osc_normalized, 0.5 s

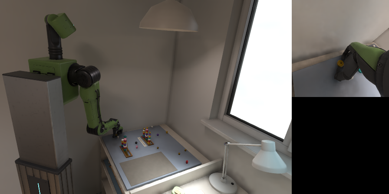R 514 -141 772, 5 13 -99, 99 -16 3, 21, tips 17 22 107, 17 71 108, 6 44 74, -10 40 65. Base. Camera -731 -674 1624, 92 22 -33, 25 -97 7

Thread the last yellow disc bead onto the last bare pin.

[-0.001, 0.000, -0.003, 0.000, 0.000, 0.000, 0.74, 0.000, 0.033, -0.002, 0.002, -0.048, 0.000, 0.000, 0.000, 0.000, 0.000, 0.000, 0.000, 0.000, 0.000, 0.000]
